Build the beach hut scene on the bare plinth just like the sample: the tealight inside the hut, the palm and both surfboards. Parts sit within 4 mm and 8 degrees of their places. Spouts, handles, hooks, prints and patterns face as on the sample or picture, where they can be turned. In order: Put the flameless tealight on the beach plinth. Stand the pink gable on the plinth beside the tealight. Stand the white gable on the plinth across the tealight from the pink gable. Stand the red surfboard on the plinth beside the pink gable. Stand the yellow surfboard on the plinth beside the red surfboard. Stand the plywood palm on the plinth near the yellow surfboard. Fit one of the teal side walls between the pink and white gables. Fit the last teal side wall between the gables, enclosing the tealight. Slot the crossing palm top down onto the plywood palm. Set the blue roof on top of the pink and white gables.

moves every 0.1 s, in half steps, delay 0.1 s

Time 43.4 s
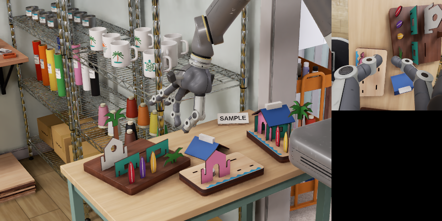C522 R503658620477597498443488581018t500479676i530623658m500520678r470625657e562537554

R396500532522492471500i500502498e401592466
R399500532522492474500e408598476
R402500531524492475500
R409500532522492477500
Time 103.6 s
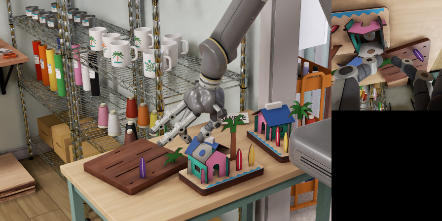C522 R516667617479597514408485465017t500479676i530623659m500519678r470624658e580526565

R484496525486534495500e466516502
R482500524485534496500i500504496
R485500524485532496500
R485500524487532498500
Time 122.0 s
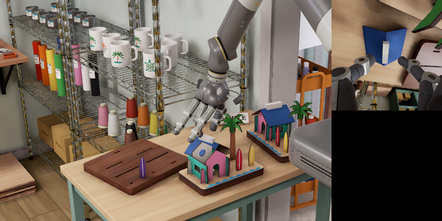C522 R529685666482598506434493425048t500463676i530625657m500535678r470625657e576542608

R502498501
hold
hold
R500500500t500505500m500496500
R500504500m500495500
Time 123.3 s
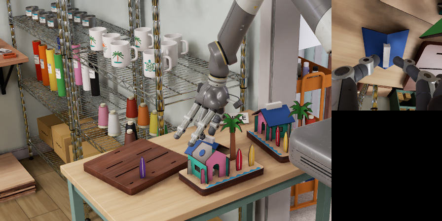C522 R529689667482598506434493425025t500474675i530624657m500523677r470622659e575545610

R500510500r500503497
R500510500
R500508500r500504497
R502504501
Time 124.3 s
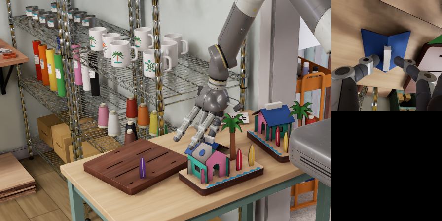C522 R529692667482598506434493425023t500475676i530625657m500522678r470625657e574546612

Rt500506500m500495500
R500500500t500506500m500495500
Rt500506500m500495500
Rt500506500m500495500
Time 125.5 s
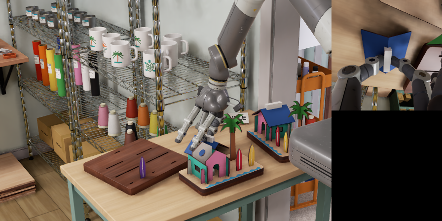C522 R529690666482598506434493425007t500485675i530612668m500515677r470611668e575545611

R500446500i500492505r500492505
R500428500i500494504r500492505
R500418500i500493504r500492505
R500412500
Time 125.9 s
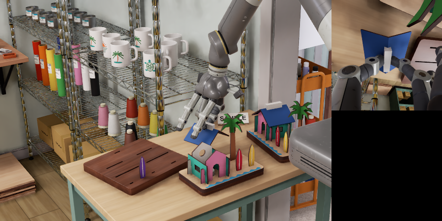C522 R529676667482598506434493425007t500485675i530604672m500515677r470603673e580538604

R500412497i500497501r500496502e522466457
R500412487i500498501e523466452
R499414474500504500500i500497501e530466447
R498418453500508500500i500496502r500498500
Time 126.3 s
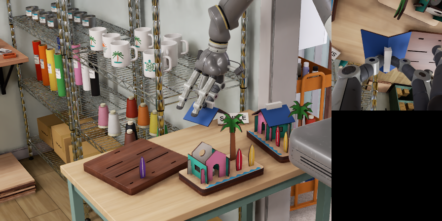C522 R529654662482598507433493427007t500485675i530598675m500515677r470598675e586530593

R496424432498512499500
R495440414498514499500i500497501r500497501
R495456404498516499500
R495476399498518499500
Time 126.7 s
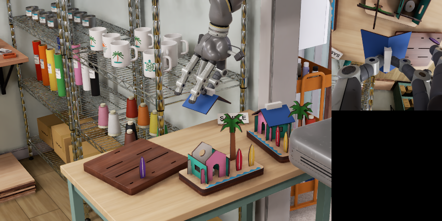C522 R528642646483598508426492433007t500485675i530595676m500515677r470595676e596522578

R494492398500518500500
R494508401500516500500
R495522406498514499500
R497542428498512499500
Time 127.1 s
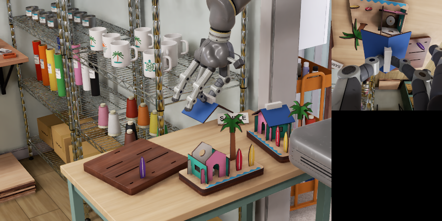C522 R527643624484598511418493443007t500485675i530595676m500515677r470595676e604519569

R498558449497508500500
R499570472497504500500
R498572489500502500500
R500566497
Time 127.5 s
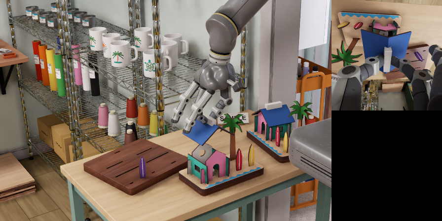C522 R527658617485598511415493447007t500485675i530595676m500515677r470595676e597521571

R501556498
R503536500
R502518501
R500506500
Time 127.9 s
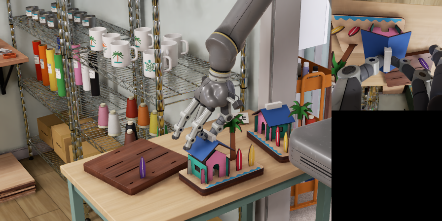C522 R527667617485598511415493447007t500485675i530595676m500515677r470595676e591523574

hold
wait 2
R502502501
R502506501499500502500
R502508501
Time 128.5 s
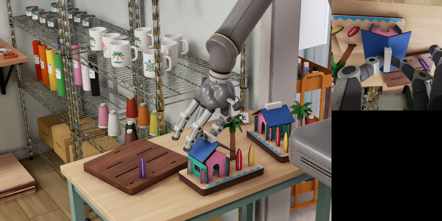C522 R527668616484598511415492447007t500485675i530595676m500515677r470595676e590523574

R502506501
R501504498
R501504498
R500506500
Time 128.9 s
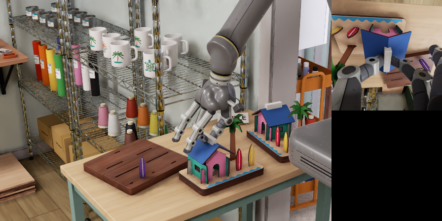C522 R527669616484598510416492447007t500485675i530595676m500515677r470595676e589524575

R502508501
R502508501
R499508502
R498508503
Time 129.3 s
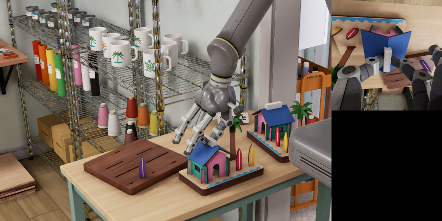C522 R527671617484598510416492447007t500485675i530595676m500515677r470595676e588524576

R498510503
R500508503500498500500
R500506503
R499506502
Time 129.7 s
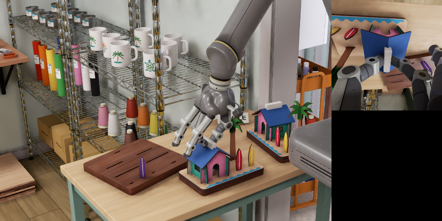C522 R527673617484598510416492446007t500485675i530595676m500515677r470595676e586525577

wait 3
R501502498t500512495m500479491
Rt500499500m500499500
R500502500t500499500m500501500
R500500500t500498500m500502500
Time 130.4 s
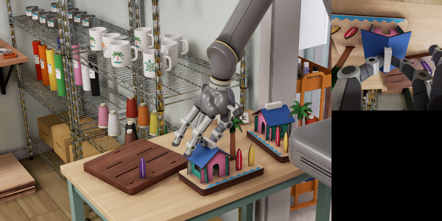C522 R527673617484598510416492446011t500483675i530595676m500517678r470595676e587525577

R500494500t500497500m500503500
R500484500t500491500i500509496m500507500r500509496
R500466500500502500500t500482500i500519490m500516500r500519490
R502450501500504500500t500485500i500519489m500513500r500519489
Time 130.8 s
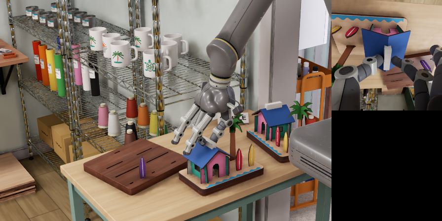C522 R527669618484598510416492447026t500475676i530604672m500524678r470604672e589524575

R505446504498510499500i500515490r500515490
R507450508498516499500t500496500i500510492r500510492
R508466513500524497500i500509492r500509492
R511484516498530496500
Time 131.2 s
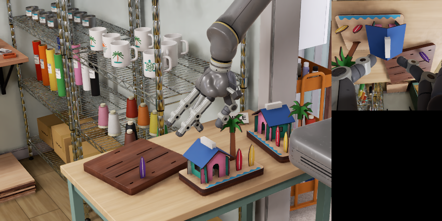C522 R529658619486598512410492458044t500466676i530620661m500533678r470620661e597521571

R514494518495534496500i500505496r500505496
R514498518495534496500
R516500519497536498500
R516502519497536498500e487502498
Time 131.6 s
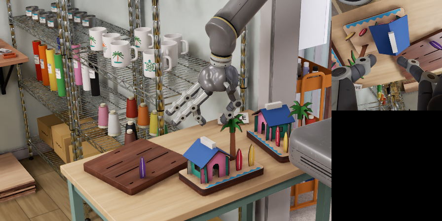C522 R532658623491599512402493483044t500465676i530625657m500533678r470625657e596521572

R516500519497536498500
R514500518497534498500
R514500518496534499500
R516500519496536499500
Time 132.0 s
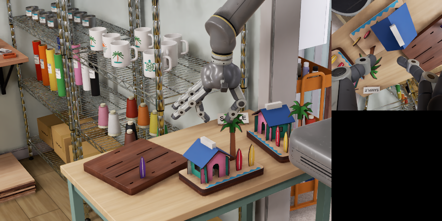C522 R535658627495599510401494511044t500465676i530625657m500533678r470625657e593522572

R516500519496536499500
R516500519496536499500
R515500516496536499500
R514500518497534500500
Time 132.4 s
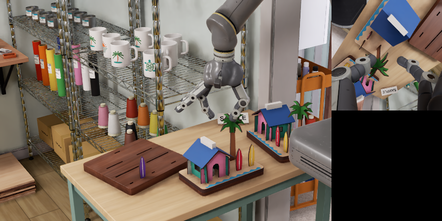C522 R539658632499600507409496542044t500465676i530625657m500533678r470625657e591523574

R516500519497534500500
R516500519496534499500
R516500519494536501500
R516500519496536502500
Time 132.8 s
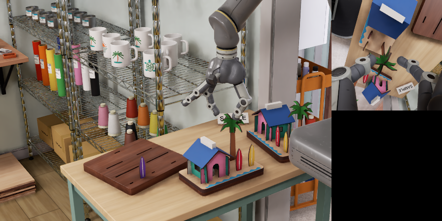C522 R542658636500600504424497565044t500465676i530625657m500533678r470625657e590524575

R516498519497534500500
R517498518497534500500
R514500515498530503500
R512502514498524503500
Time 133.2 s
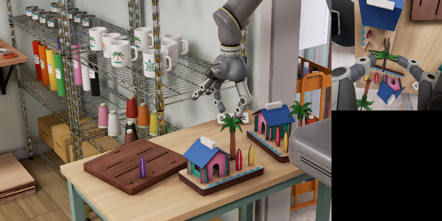C522 R545658639499600502440498580044t500465676i530625657m500533678r470625657e590524577

R508500509499516502500
R504500505500510500500
hold
hold
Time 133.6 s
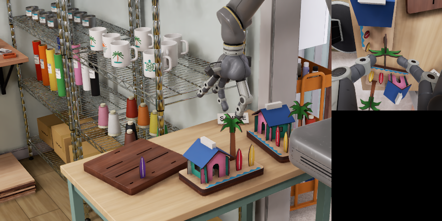C522 R546658641499600502448498585044t500465676i530625657m500533678r470625657e589524577

R500504500500500500500
R501510498500502500500
R504512495
R505510494
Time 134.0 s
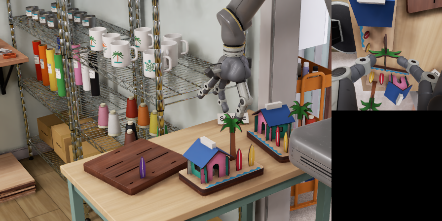C522 R547659640499600502449498586044t500465676i530625657m500533678r470625657e589524578

R505508494
hold
hold
R500506500t500502500m500497500
Rt500504499i500498501m500495499r500498501
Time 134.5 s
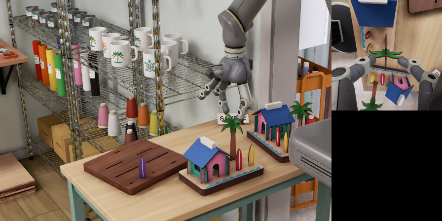C522 R547660640499600502449498586046t500464676i530624658m500534678r470624658e589524577

R500502500t500501500i500499501m500498500r500499501
R500496500t500496500m500503500
R500488500t500492500i500501499m500508500r500501499
R500480500t500492500
R501468498t500494500i500501499r500501499
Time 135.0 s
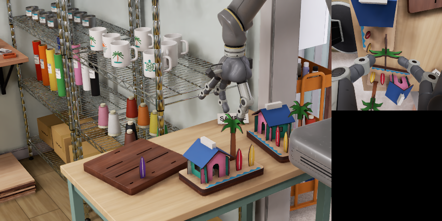C522 R547658640499600502449498586054t500461676i530623658m500538678r470623658e591524577

R501456498i500504497r500504497
R509444492
R518436483i500502498r500502498
R531440466
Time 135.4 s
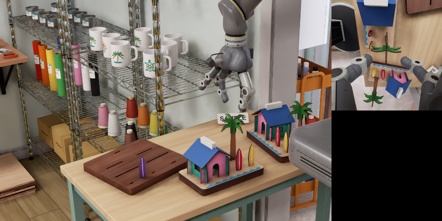C522 R548647638499600502449497586061t500457676i530625657m500541678r470625657e601520572

R543448452
R552460444
R549470444
R531486466
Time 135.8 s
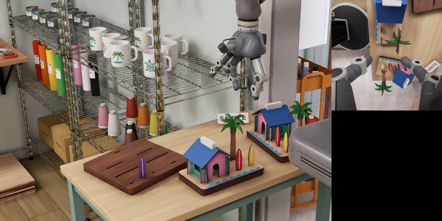C522 R558637628498600503449497586061t500457676i530625656m500541678r470625656e622518564

R510498487
hold
hold
hold
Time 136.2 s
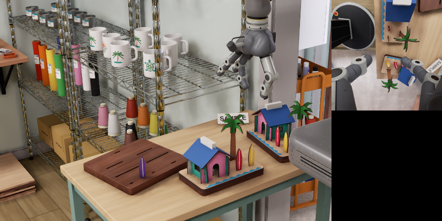C522 R561635625499600502449498586061t500457676i530625656m500541678r470625656e623518563

hold
R499500502
hold
hold
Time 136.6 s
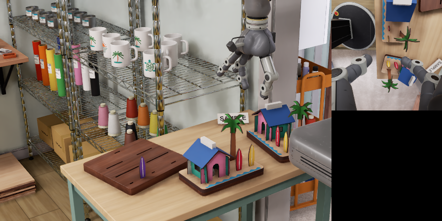C522 R561635625499600502449498586061t500457676i530625656m500541678r470625656e623518564

hold
hold
hold
hold
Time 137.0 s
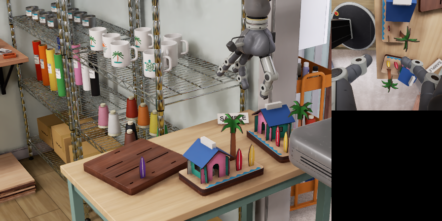C522 R561635625499600502449498586061t500457676i530625656m500541678r470625656e623518564

hold
hold
hold
hold
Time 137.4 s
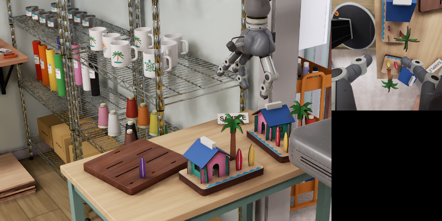C522 R561635625499600502449498586061t500457676i530625656m500541678r470625656e623518564

done
